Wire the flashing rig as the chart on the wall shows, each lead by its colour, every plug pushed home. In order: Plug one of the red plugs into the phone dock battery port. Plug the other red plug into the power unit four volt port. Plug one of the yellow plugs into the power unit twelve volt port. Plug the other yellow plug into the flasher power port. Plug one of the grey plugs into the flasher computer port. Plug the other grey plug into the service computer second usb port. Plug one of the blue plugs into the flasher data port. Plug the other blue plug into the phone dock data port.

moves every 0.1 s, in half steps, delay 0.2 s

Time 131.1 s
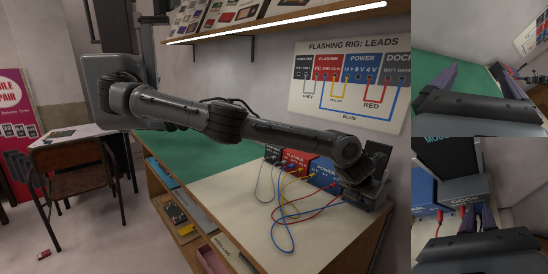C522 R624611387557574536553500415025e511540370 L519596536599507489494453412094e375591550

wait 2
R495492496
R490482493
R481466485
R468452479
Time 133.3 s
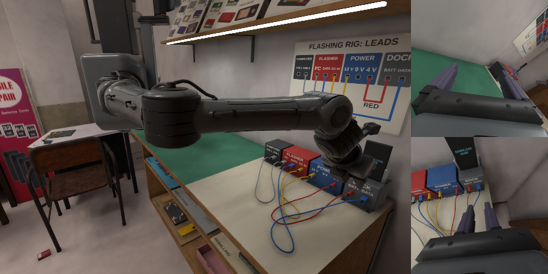C522 R599584371557574536553500415025e485526336 L519596536599507489494453412094e375591550

hold
hold
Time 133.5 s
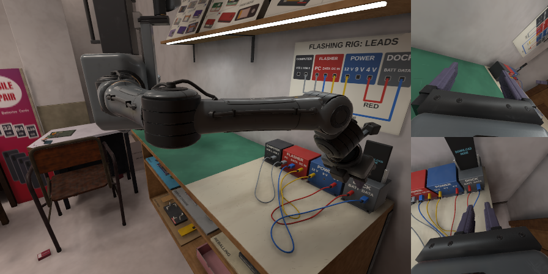C522 R599584371557574536553500415025e485526336 L519596536599507489494453412094e375591550

done
